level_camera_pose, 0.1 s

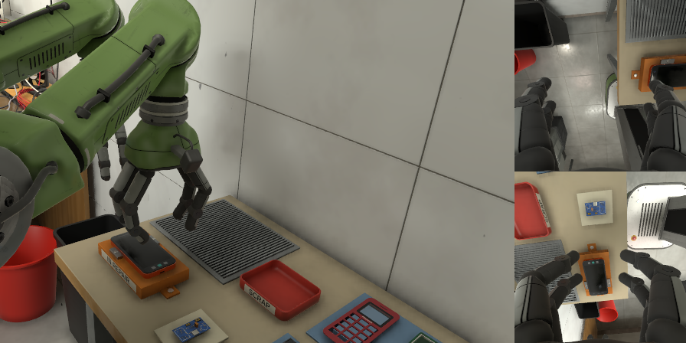R -101 322 535, 0 100 0, -80 0 -59, 54, tips 18 -35 147, 18 35 146, -18 35 146, -18 -35 146. L -260 332 767, 0 100 -1, 60 0 -80, 126, tips 18 74 147, 18 -74 147, -18 -74 147, -18 74 147. Base. Camera 1205, 4 40 92, 99 -10 0
R475580384500600500420500441054t500500500i500500500m500500500r500500500 L435583442500600499560500420126t500500500i500500500m500500500r500500500 B500500500

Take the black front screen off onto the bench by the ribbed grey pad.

R474580383500600500420500441054 L435583441500600500560500420126 B513527544
